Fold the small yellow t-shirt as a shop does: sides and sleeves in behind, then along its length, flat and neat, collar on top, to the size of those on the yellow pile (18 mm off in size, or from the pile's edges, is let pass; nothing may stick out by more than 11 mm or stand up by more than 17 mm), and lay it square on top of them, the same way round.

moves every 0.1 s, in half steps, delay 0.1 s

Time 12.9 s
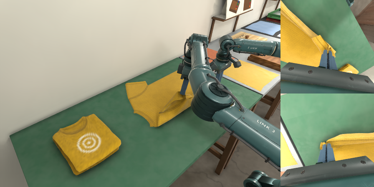C537 R601642461504600496424501435003e672593444 L542623411483597485468480407004e544576344

hold
hold
hold
hold
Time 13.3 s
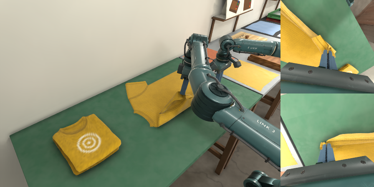C537 R601642461504600496424501435003e672593444 L542623411483597485468480407004e544576344

hold
hold
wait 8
R502500498 L502500498 B502500500
R503500495 L503500495 B503500500
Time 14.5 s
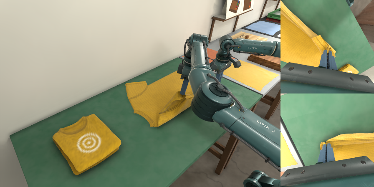C537 R601642461504600496424501435003e672593445 L542623411483597485468480407004e543576344

R505500493 L505500493 B504500500
R509500491 L507500491500500498500 B505500500
R511500490 L508500489 B507500500
R510502488 L510500488 B508500500
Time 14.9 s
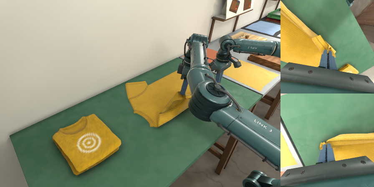C537 R602642461504600497424501435003e672593447 L542623411484598486468481407004e541576344

R512502486 L512500486 B509500500
R514500484 L514500484e492494489 B510500500
R516500483 L514500484e494488489 B512500500
R515500481 L515500481e492494487 B513500500
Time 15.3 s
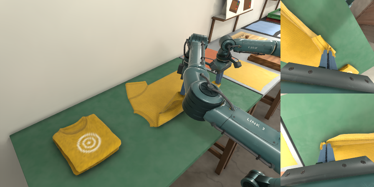C537 R602642461504600497424501435003e673593451 L542623410484598485468481407004e536575345

R517500479498500500500 L517500479 B513500500
R519500479 L517500479 B514500500
R519500477 L519500479 B515500500
R519500477 L519500477498500500500 B515500500
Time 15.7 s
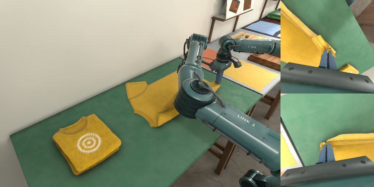C537 R602642461503600496424500435003e674593456 L542623411484598486468481407004e530575347

R521500477 L520500475 B516500500
R523500476 L522498474 B516500500
R522500474 L522500474 B517500500
R522500474 L522500474 B517500500
